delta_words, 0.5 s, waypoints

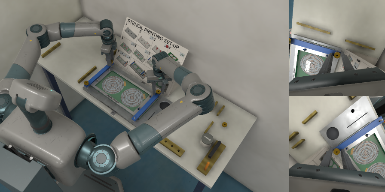R 79 1271 898, 0 100 0, -99 0 -12, 36. L -198 1271 1118, -1 100 0, 23 1 97, 36. Base. Camera 1339, 0 83 56, 100 0 0

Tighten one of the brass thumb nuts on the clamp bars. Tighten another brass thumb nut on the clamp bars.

R away 1 ccw 71 L right 0 ccw 71 B500500500
